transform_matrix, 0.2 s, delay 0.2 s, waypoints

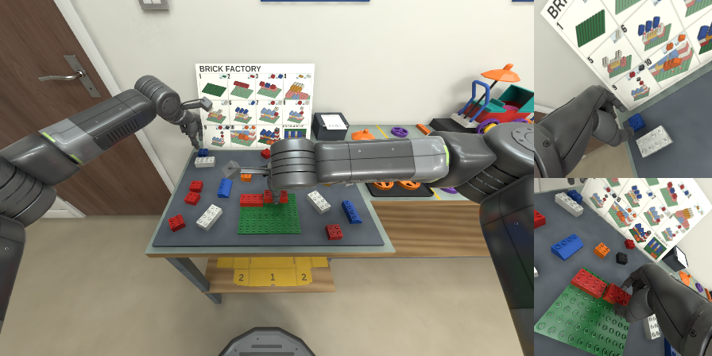R 491 -23 58, 0 0 -100, 100 1 0, 15, tips 15 27 124, 15 68 125, 6 45 63, -10 43 56, -22 42 51. L 714 239 75, 0 0 -100, -100 -2 0, 21, tips 15 -22 124, 15 -72 126, 6 -43 74, -10 -41 66, -21 -39 59. Base. Head 0 34. Camera 185 1 436, 70 0 -72, 0 -100 0
right matrix: -0.008 1.000 -0.004 0.491 1.000 0.008 0.003 -0.023 0.003 -0.004 -1.000 0.058; gripper: 0.015; thumb: 0.015 0.027 0.124; index: 0.015 0.068 0.125; middle: 0.006 0.045 0.063; ring: -0.010 0.043 0.056; little: -0.022 0.042 0.051
left matrix: 0.021 -1.000 0.003 0.714 -1.000 -0.021 -0.003 0.239 0.003 -0.003 -1.000 0.075; gripper: 0.021; thumb: 0.015 -0.022 0.124; index: 0.015 -0.072 0.126; middle: 0.006 -0.043 0.074; ring: -0.010 -0.041 0.066; little: -0.021 -0.039 0.059
base: 0.000 0.000 0.000
head: -0.002 0.595

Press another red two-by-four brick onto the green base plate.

right matrix: -0.015 1.000 0.004 0.491 1.000 0.015 0.002 -0.022 0.002 0.004 -1.000 0.040; gripper: 0.000; thumb: 0.015 0.040 0.121; index: 0.017 0.055 0.122; ring: -0.010 0.044 0.055; little: -0.022 0.041 0.051
left matrix: 0.021 -1.000 0.003 0.714 -1.000 -0.021 -0.002 0.239 0.002 -0.003 -1.000 0.074; gripper: 0.020; thumb: 0.016 -0.021 0.125; middle: 0.006 -0.044 0.074; little: -0.021 -0.039 0.060
